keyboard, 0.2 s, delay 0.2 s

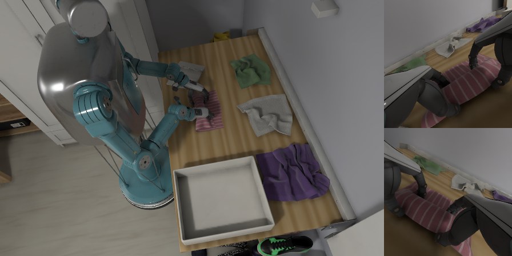R -69 1116 783, -3 95 31, 99 -1 13, 56, tips 16 14 124, 21 82 126, 4 88 126. L -82 1116 885, 4 95 -30, -99 0 -12, 51, tips 15 -17 124, 21 -80 126, 4 -85 125. Base. Camera 1915, -9 84 54, 99 11 0

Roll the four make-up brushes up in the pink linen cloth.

R> d2 r2 w1 k1 j2 x25 thumb 0 1 0 index 0 -1 0 middle 0 -2 0 L> d2 r1 j2 x9 thumb 0 2 0
